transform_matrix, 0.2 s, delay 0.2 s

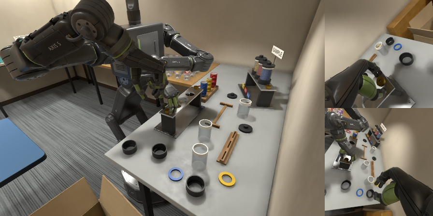R 403 -372 363, 0 0 -100, 46 89 0, 18, tips 15 30 124, 24 63 125, 6 63 125, -10 40 66, -21 39 60. L 291 -136 148, 0 0 -100, -97 25 0, 39, tips 15 -19 125, 24 -74 126, 6 -74 126, -10 -41 66, -22 -39 59. Base. Camera 683 -686 573, -52 68 -53, 81 58 -6
right matrix: -0.888 0.460 -0.005 0.403 0.460 0.888 -0.002 -0.372 0.003 -0.004 -1.000 0.363; gripper: 0.018; thumb: 0.015 0.030 0.124; index: 0.024 0.063 0.125; middle: 0.006 0.063 0.125; ring: -0.010 0.040 0.066; little: -0.021 0.039 0.060
left matrix: -0.254 -0.967 0.004 0.291 -0.967 0.254 -0.001 -0.136 0.000 -0.004 -1.000 0.148; gripper: 0.039; thumb: 0.015 -0.019 0.125; index: 0.024 -0.074 0.126; middle: 0.006 -0.074 0.126; ring: -0.010 -0.041 0.066; little: -0.022 -0.039 0.059
base: 0.000 0.000 0.000

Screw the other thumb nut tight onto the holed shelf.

right matrix: -0.888 0.460 -0.006 0.403 0.460 0.888 -0.002 -0.371 0.004 -0.005 -1.000 0.363
left matrix: -0.248 -0.969 0.001 0.292 -0.969 0.248 0.007 -0.134 -0.008 0.001 -1.000 0.147; little: -0.021 -0.040 0.059
